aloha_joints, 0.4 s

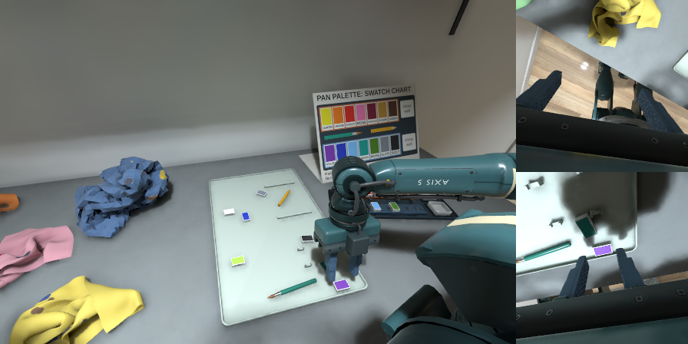R joints 84 89 -99 136 -87 87 64, 233 -317 50, -25 8 -96, -30 -95 0, 41. L joints -18 128 50 130 134 -85 61, 283 210 283, 0 0 -100, 0 -100 0, 110. Torso joints 337. Base. Head -30 36. Camera 105 -44 481, 70 -40 -59, -50 -87 0
[-0.308, 2.231, 0.877, 2.268, 2.342, -1.490, 1.060, 1.00, 1.468, 1.556, -1.726, 2.375, -1.516, 1.513, 1.110, 0.37, 0.337, 0.000, 0.000, 0.000, -0.523, 0.629]

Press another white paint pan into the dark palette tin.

[-0.308, 2.230, 0.877, 2.268, 2.341, -1.490, 1.060, 1.00, 1.406, 1.539, -1.767, 2.351, -1.587, 1.438, 1.103, 0.37, 0.337, 0.000, 0.000, 0.000, -0.523, 0.629]
